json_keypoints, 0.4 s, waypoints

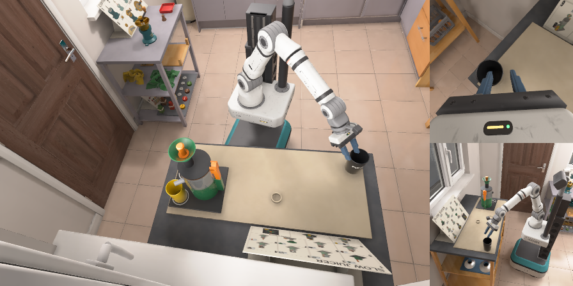R 406 563 153, 28 54 -79, 86 -51 -5, 38. Camera 1062 407 1153, -44 -34 -83, -39 91 -16
{"arm": {"points": [372.2, 497.9, 248.2, 380.6, 577.6, 154.3, 430.7, 547.8, 151.6]}}

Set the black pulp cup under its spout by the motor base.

{"arm": {"points": [383.0, 521.0, 196.5, 390.6, 599.9, 101.8, 440.7, 570.1, 98.9]}}
